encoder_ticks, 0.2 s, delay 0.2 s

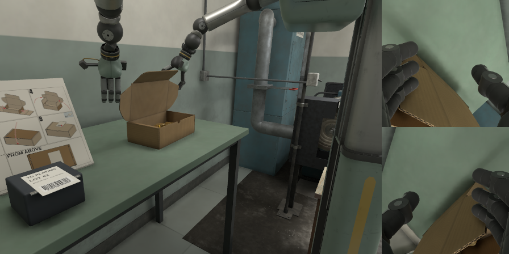R joints 95 59 -121 91 -35 -1 -89, 647 -355 208, 43 20 -88, -75 -46 -48, 59, tips 0 -39 145, 23 38 147, 0 38 147, -23 38 147. L joints 91 18 -116 75 -38 -2 -76, 697 22 207, 36 -31 -88, 60 -65 47, 59, tips 0 39 145, 23 -38 147, 0 -37 147, -23 -39 146. Torso joints 887. Base. Camera 75 722 336, 37 -89 -28, -92 -39 2
3135,2718,674,3080,1646,2035,1041,59,0,-39,145,23,38,147,0,38,147,-23,38,147,3086,2249,726,2900,1612,2030,1179,59,0,39,145,23,-38,147,0,-37,147,-23,-39,146,887,0,0,2048

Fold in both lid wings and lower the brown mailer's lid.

3124,2748,677,3135,1643,2040,1050,60,0,-41,145,23,38,147,0,38,147,-23,38,147,3083,2274,721,2969,1623,2030,1204,60,0,40,145,23,-38,147,0,-38,147,-23,-38,147,887,0,0,2048
